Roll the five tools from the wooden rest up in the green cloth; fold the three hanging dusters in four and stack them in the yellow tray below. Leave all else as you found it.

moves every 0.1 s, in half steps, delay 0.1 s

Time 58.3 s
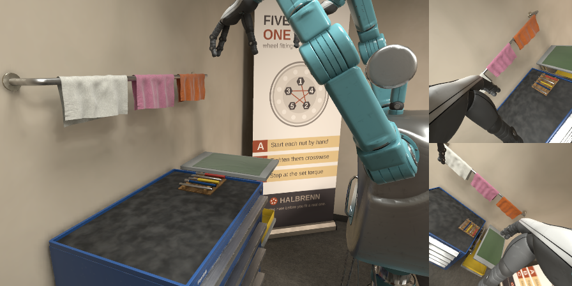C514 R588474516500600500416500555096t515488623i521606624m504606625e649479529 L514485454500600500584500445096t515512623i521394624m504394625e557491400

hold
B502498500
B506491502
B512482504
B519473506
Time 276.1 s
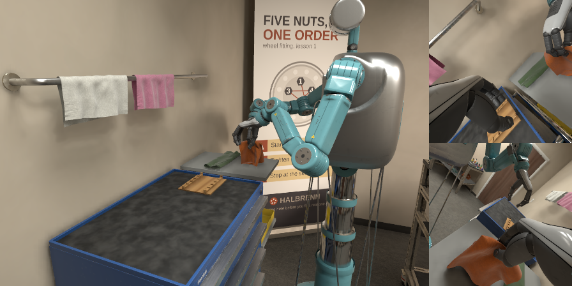C514 R550590609493599485460484410000t515545622i520558624m504557623e629547650 L532575549482598511583521448036t515479624i521428625m504428625e576568469

R514514522489500505500
R515512524489500505500
R513510525489502505500
R513510525489502505500
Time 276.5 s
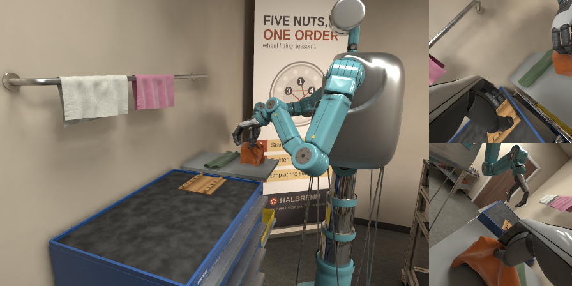C514 R552593614490597477460475412000t515545622i520558624m504557623e634548652 L532575549482598511583521448036t515479624i521428625m504428625e576568469

R513512525489502505500
R513516523491500504500
R512516521491500504500
R511518519493502503500
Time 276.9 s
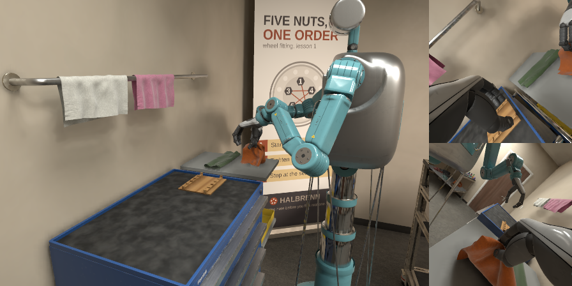C514 R555596618486594470461467414000t515545622i520558624m504557623e638550652 L532575549482598511583521448036t515479624i521428625m504428625e576568469

R511520519493502503500
R511520519493502503500
R511520519493502503500
R511518519493502503500
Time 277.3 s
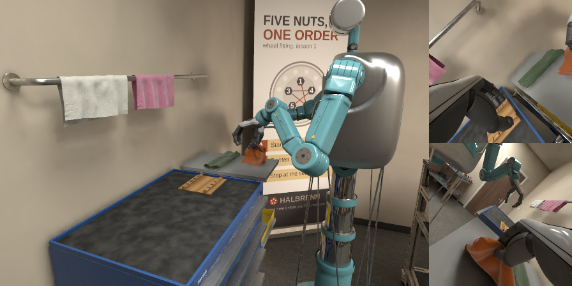C514 R557600622483592465460461417000t515545622i520558624m504557623e640552651 L532575549482598511583521448036t515479624i521428625m504428625e576568469

R510520517493500503500
R510520517493500503500
R510520517493502503500
R511520519493502503500
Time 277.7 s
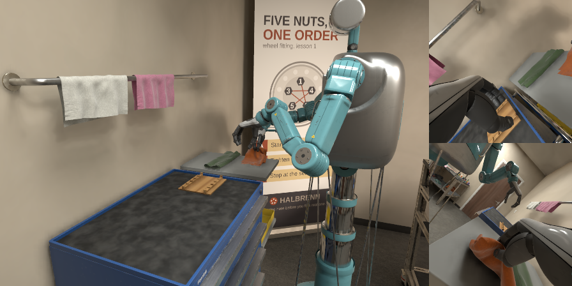C514 R559604626480590460461456420000t515545622i520558624m504557623e641554650 L532575549482598511583521448036t515479624i521428625m504428625e576568469

R511520519493502503500
R511520519495500502500
R511518519495500502500
R509514520495500502500
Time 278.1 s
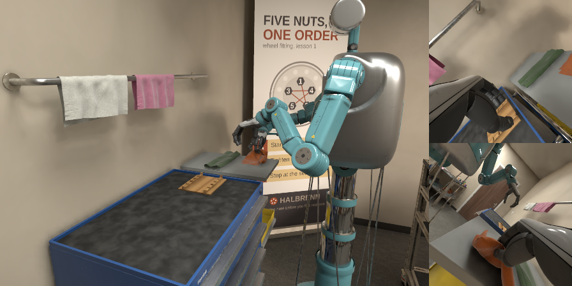C514 R562608630478587456461451422000t515545622i520558624m504557623e640555648 L532575549482598511583521448036t515479624i521428625m504428625e576568469

R510512517495500502500
R508508514495500502500
R507506510
R503504507498500501500
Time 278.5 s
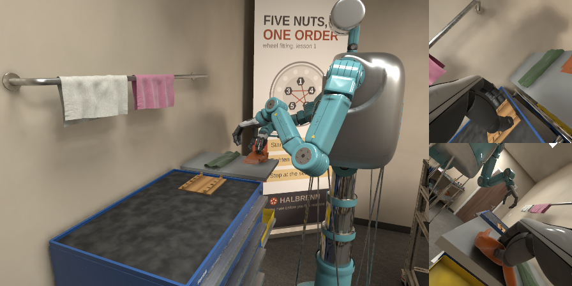C514 R563609633477585453462447424000t515545622i520558624m504557623e638555648 L532575549482598511583521448036t515479624i521428625m504428625e576568469

hold
hold
hold
hold
R501496502 L499492498
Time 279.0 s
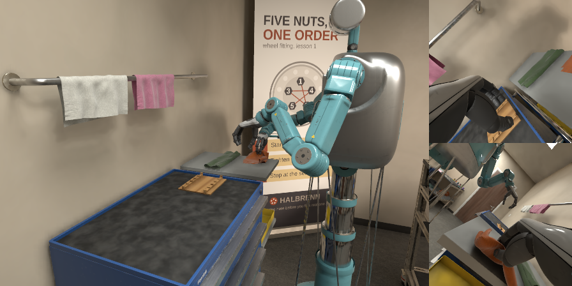C514 R564610633476585452462447424000t515545622i520558624m504557623e638555648 L532575549482598511583521448036t515479624i521428625m504428625e576568469

R501490502 L497482497
R502484504 L495468494
R502478504 L494454492
R502470505 L491438489497500499500
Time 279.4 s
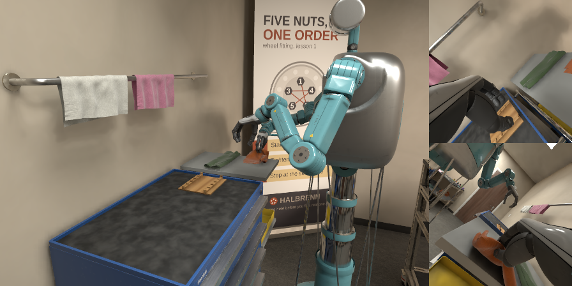C514 R564606634476585452462447424000t515545622i520558624m504557623e640554649 L531568548482598511583521448036t515479624i521428625m504428625e573567470

R503462507 L487424486
R504456509502502499500e525484526 L486412484
R504452509 L485404482
R506452513 L484400483500498500500e424446530
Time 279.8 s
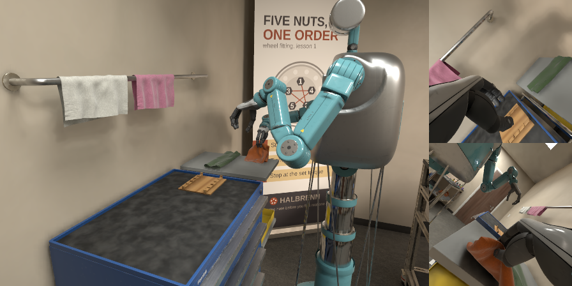C514 R565598636477586454461448424000t515545622i520558624m504557623e645551654 L528550545483598511583520448036t515479624i521428625m504428625e561561477

R505452515 L484400483e414420508
R507454521 L480400480501498502500e417404487
R509456525500498500500 L479400479e427394474
R511460530498498501500 L480402480501498502500e441392472
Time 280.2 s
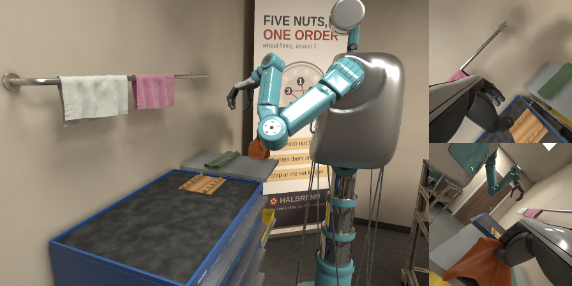C514 R566588640477585454462448424000t515545622i520558624m504557623e648548657 L524529541481598511583522449036t515479624i521428625m504428625e544542476

R512462536 L478402481502498504500e455396474
R514464542496500502500 L477402482504498505500e469402475
R515464544 L476402480504498505500e478402470
R515464544498498501500 L476402480504498505500e487398466
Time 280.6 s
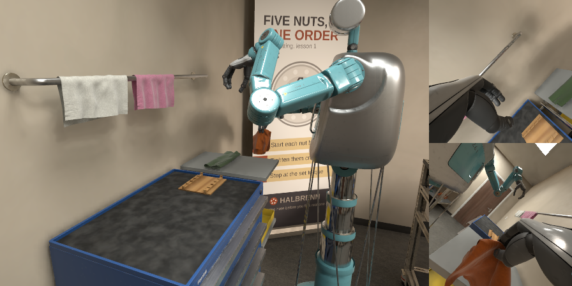C514 R569580648476584452462446425000t515545622i520558624m504557623e648544660 L519508537478597512583525451036t515479624i521428625m504428625e536520471

R515466544498498501500 L476402480502496505500e495398465
R513468543 L478408481502496505500e501412473
R513472538498498501500 L480418485504498505500e506426480
R510478531498498501500e491486504 L483434486e508444483
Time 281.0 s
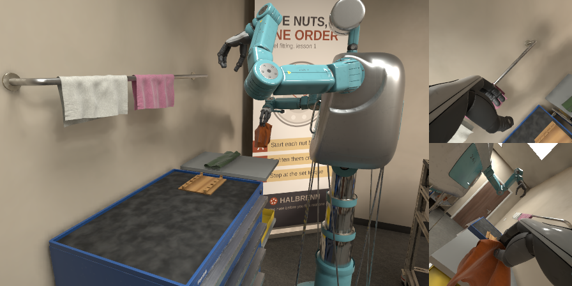C514 R572573657476584451464445425000t515545622i520558624m504557623e647539663 L514489533475596513584528453036t515479624i521428625m504428625e536501465

R506480524498500501500e494490505 L486448489502498504500e507454486
R505488515 L490464492e507468490
R503490512 L494474496e505480491
hold
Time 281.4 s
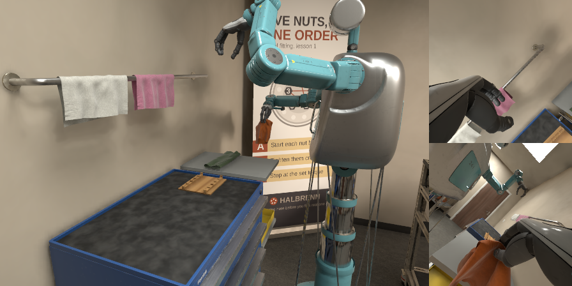C514 R573570661475583450464444425000t515545622i520558624m504557623e646537663 L512480531474595514584530454036t515479624i521428625m504428625e537493463

R501500502
hold
L500500500
hold
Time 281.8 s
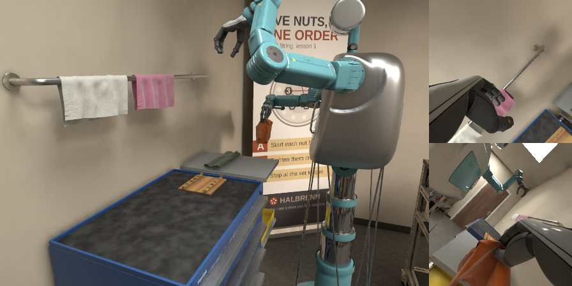C514 R573570661476583450464444425000t515545622i520558624m504557623e646537663 L512480531473595514584530454036t515479624i521428625m504428625e538493463

hold
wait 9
R500504500 L500504500
R500514500e496522495 L500514500e497520503
R500524500e494540492 L500524500e494534507
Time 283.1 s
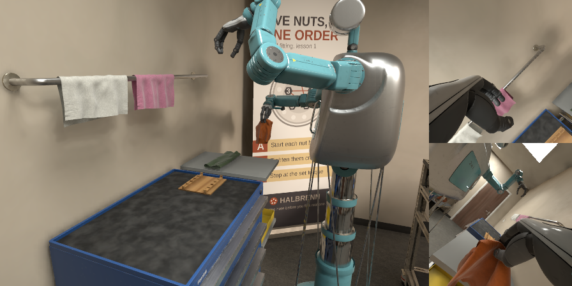C514 R573571661475583450464444425000t515545622i520558624m504557623e646539663 L512481531473595514584530454036t515479624i521428625m504428625e537495463

R499534498e495550494 L498534501e493542510
R498540501e496550495 L498540501e494546505
R500550500e493556494 L498550501e495552502
R500550500e493556494 L500550500e495554502
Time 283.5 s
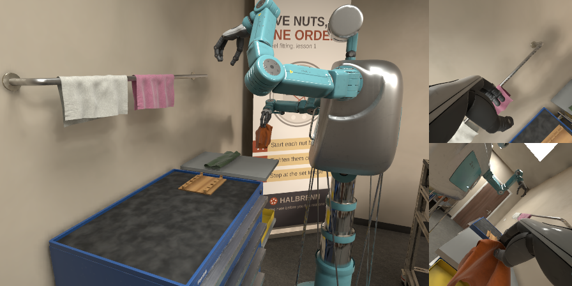C514 R573580661476583450464444425000t515545622i520558624m504557623e645550661 L512490531473595514584530454036t515479624i521428625m504428625e536504464

R500544500e497550497 L500544500e495548504
R500540500e497546499 L500540500e495544504
R500538500e497546499 L500538500e495542504
R500540500e497546499 L498540501e495544502
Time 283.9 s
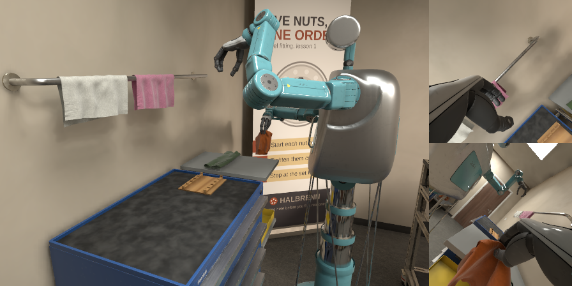C514 R573589661476583450464444425000t515545622i520558624m504557623e644560661 L512499531473595514584530454036t515479624i521428625m504428625e535514465

R500540500e498546501 L498540501e495542502
R500538500e498546501 L500540500e494542505
R500538500e498546501 L500538500e494540505
R500538500e498546501 L500538500e494540505
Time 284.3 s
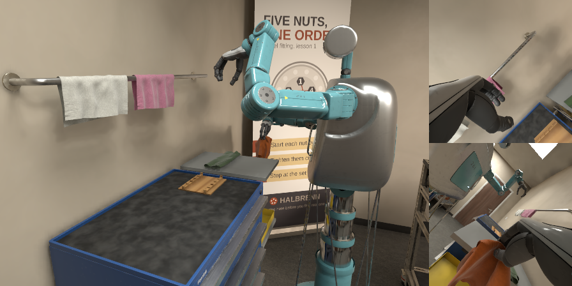C514 R573597661476583450464444425000t515545622i520558624m504557623e644570661 L512508531473595514584530454036t515479624i521428625m504428625e534523466

R500540500499500498500e498546501 L500538500e494540505
R500538500e499546503 L501538502e492540506
R500542500e500548500 L499542503e493544503
R500542500e500548500 L500540500e493544503
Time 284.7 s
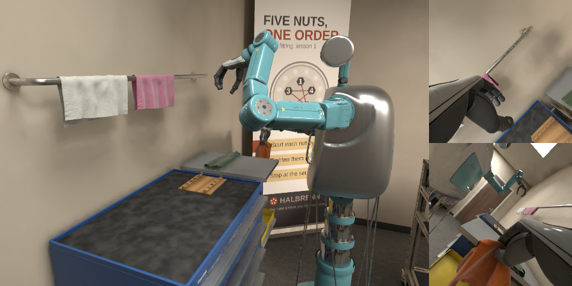C514 R573606661476583450463444425000t515545622i520558624m504557623e644580661 L512516531473595514583530454036t515479624i521428625m504428625e532532467

R500538500e500548500 L499538498e491542504
R500540500e500548500 L500540500e491542504
R500540500e501548502 L501540502e491540504
R500538500e501550502 L500538500e492538501
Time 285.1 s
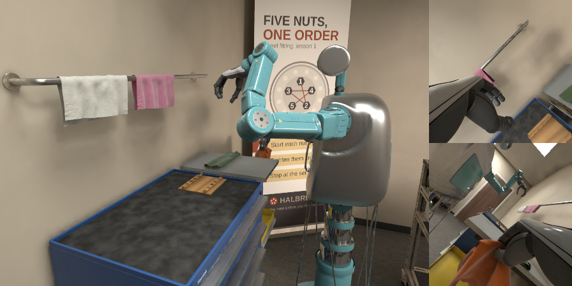C514 R573615661476583450463444425000t515545622i520558624m504557623e644590661 L512525531473595514584530454036t515479624i521428625m504428625e530540468

R500540500e500552500 L500540500e493540499
R500542500e498552501 L500544500e493540499
R500544500e498552501 L500544500e494540496
R500542500e500552500 L500542500e494538496
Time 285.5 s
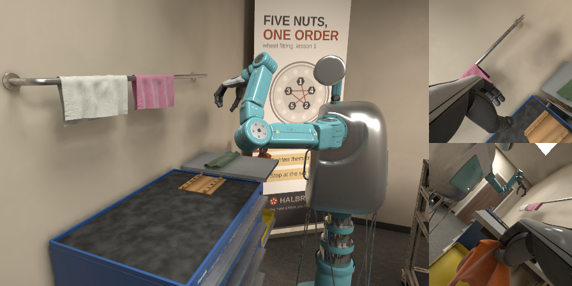C514 R573623661476583450463444425000t515545622i520558624m504557623e644601661 L512534531473595514584530454036t515479624i521428625m504428625e529549468

R499542498e500552500 L500540500e494538496
R500536500e498552501 L501536497e493536499
R500528500e499550503 L502530499e490530502
R500518500e498538501 L502520499e493522503
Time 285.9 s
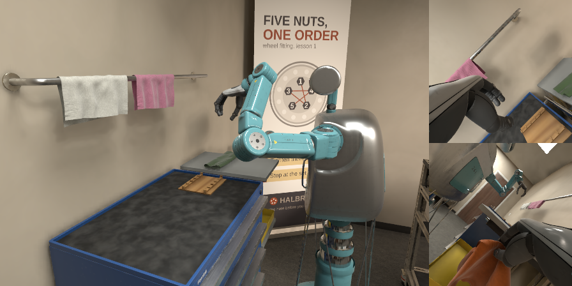C514 R573631661476583450463444425000t515545622i520558624m504557623e644612661 L512541531473595514584530454036t515479624i521428625m504428625e527556467

R502510499e499520498
R502502499499500503500 L502500499
L502500499
R500502500500500500500
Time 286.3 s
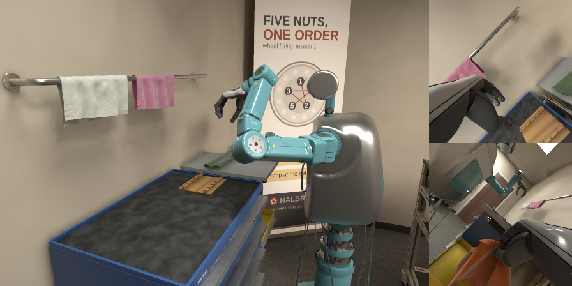C514 R574632661475583449464444426000t515545622i520558624m504557623e644615661 L512542531473595514584530454036t515479624i521428625m504428625e527557468

hold
hold
hold
hold
hold
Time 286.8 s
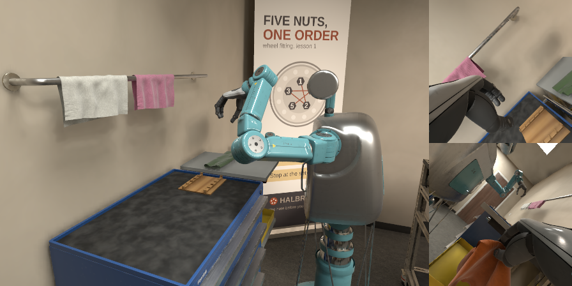C514 R574632661476583450464444425000t515545622i520558624m504557623e644615661 L512542531473595514584530454036t515479624i521428625m504428625e527557468

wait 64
R498502501 L500502500
R498512501e494516496 L498512501e498512496
R500530500e493536494 L496528502e495526498
R500546500e494550496 L496544502e493540494
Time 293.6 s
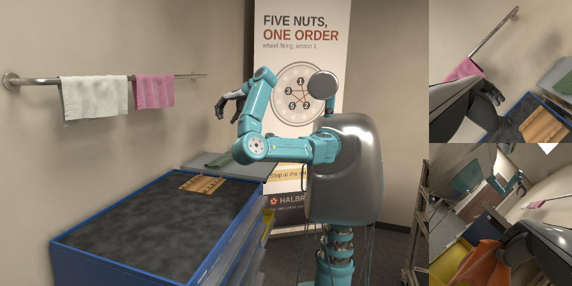C514 R573635661476583450464444425000t515545622i520558624m504557623e643618660 L512545531473595514584530454036t515479624i521428625m504428625e526560467

R498554501e494554496 L496554502e495544489
R500548500e495552498 L498548501e494542492
R500542500499500498500e497548499 L500542500e494536496
R500536500e499546503 L502536499e492532497
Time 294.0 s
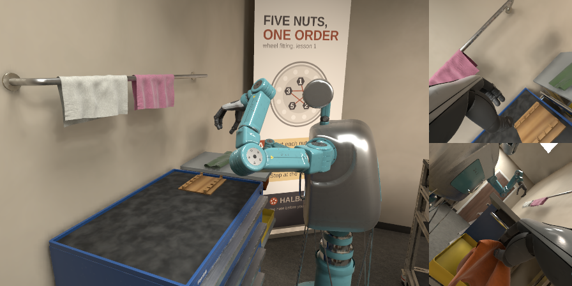C514 R573646661476583450464444426000t515545622i520558624m504557623e642629660 L511556532473595514584530454036t515479624i521428625m504428625e525568466

R500538500e499550503 L502540499e492534497
R500538500e501552502 L502538499e492536497
R500530500501500502500e501550502 L502530499e490530502
R502512499e501532502 L504512498e493516503
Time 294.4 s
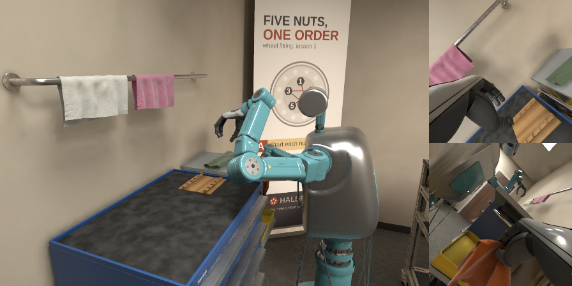C514 R573653661476583450463444426000t515545622i520558624m504557623e642640660 L512563531473595514584530454036t515479624i521428625m504428625e523575466

L504500498e495504504
L504498498
hold
L498504501500500500500
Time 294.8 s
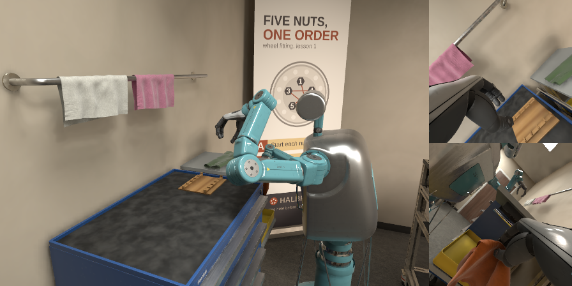C514 R574653661476583450464444425000t515545622i520558624m504557623e642641660 L512563531473595514584530454036t515479624i521428625m504428625e523575466

hold
hold
hold
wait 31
R497500497
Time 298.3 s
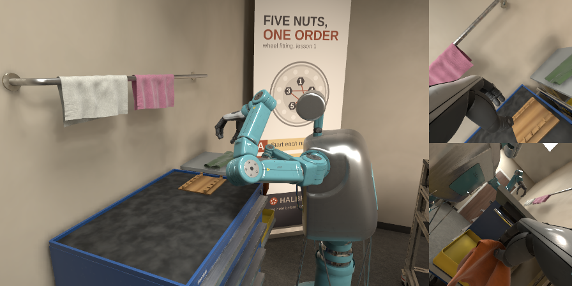C514 R573654661476583450464444425000t515545622i520558624m504557623e642641660 L512564531473595514583530454036t515479624i521428625m504428625e523576466

R494502492e506496504
R491506484498498501500e510494507
R486508478496498502500e511494506
R480510470495500502500e507500501
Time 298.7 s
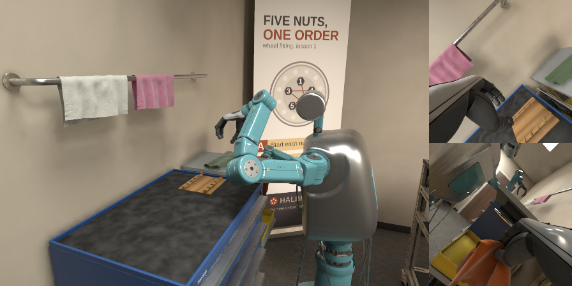C514 R571655658476582449465443426000t515545622i520558624m504557623e643641661 L512564531473595514583530454036t515479624i521428625m504428625e523576466

R477512464495500502500e501508493
R475514459495500502500
R470516454495498504500
R470516452494498505500
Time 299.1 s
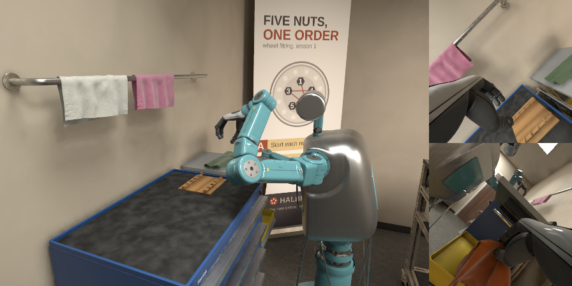C514 R566657649475580445466440428000t515545622i520558624m504557623e642643659 L512564531473595514583530454036t515479624i521428625m504428625e523576466

R470516452493500503500
R470518452495500502500
R469518450496500502500
R469518450496498502500
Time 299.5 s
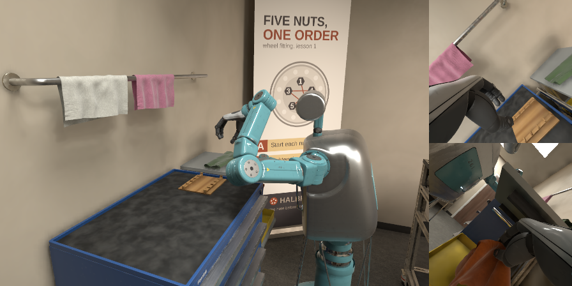C514 R559661639473577442468436430000t515545622i520558624m504557623e638647653 L512564531473595514583530454036t515479624i521428625m504428625e523576466

R471520451496500502500
R471520451
R473520451498500501500
R471520451
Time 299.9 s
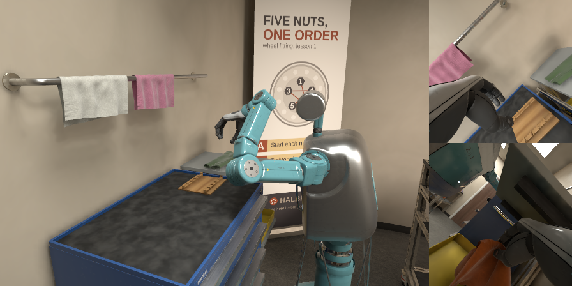C514 R553665628473576440469435431000t515545622i520558624m504557623e634651648 L512564531473595514583530454036t515479624i521428625m504428625e523576466

R472520453498500501500
R473518451
R473518451
R473516451
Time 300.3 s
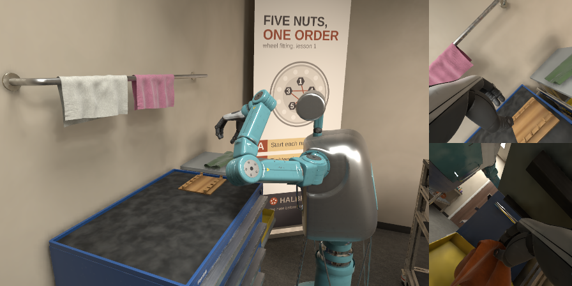C514 R547669618473575440469434432000t515545622i520558624m504557623e631653643 L512564531473595514583530454036t515479624i521428625m504428625e523576466

R474512452
R476510452
R476510452
R475510450502500499500
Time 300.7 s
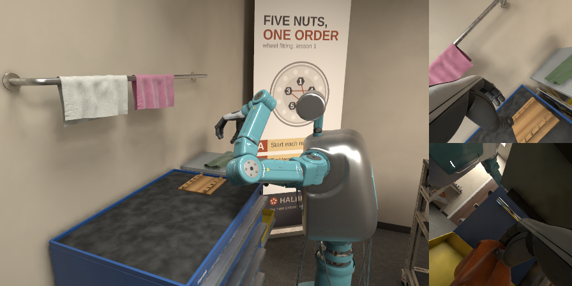C514 R542672607473575440469434432000t515545622i520558624m504557623e627655637 L512564531473595514583530454036t515479624i521428625m504428625e523576466

R475506450504500498500
R476506452
R476506452504502500500e484498490
R475506450e487494499
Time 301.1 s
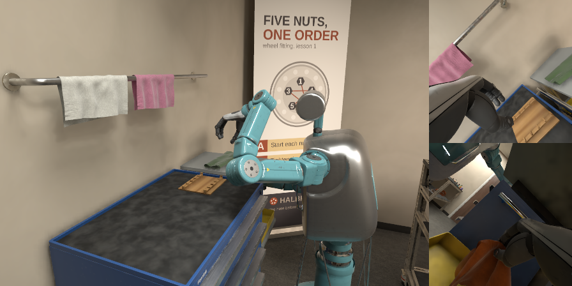C514 R536673597474577442468436430000t515545622i520558624m504557623e623655633 L512564531473595514583530454036t515479624i521428625m504428625e523576466

R476506452502500499500e482492504
R479508454502500499500e482492504
R480506461502500499500e482492504
R485504467502500499500e484494503
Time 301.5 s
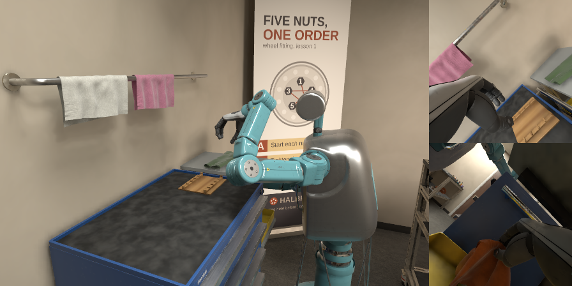C514 R532675587474578443468438429000t515545622i520558624m504557623e619654634 L512564531473595514583530454036t515479624i521428625m504428625e523576466

R488502473e487496501
R492502482
R495500489
R496500495
